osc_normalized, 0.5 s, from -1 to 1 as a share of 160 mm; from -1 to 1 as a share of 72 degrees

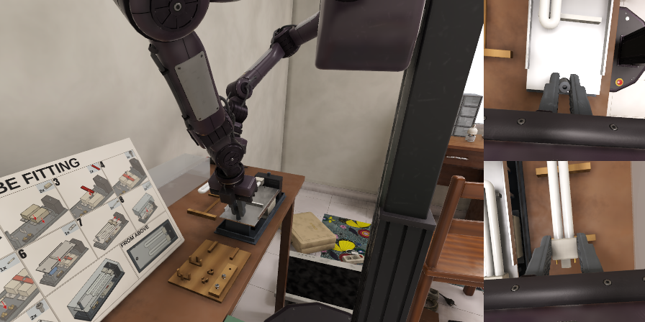R 415 -24 99, 1 42 -91, 100 -1 0, 31. L 284 143 75, 0 -38 -93, -100 0 0, 12. Base. Camera 24 727 454, 37 -86 -35, -91 -40 2

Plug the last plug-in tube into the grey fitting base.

[-0.657, -0.110, 0.040, 0.000, 0.000, 0.000, 0.62, 0.000, 0.000, 0.000, 0.000, 0.000, 0.000, 1.00, 0.000, 0.000, 0.000]
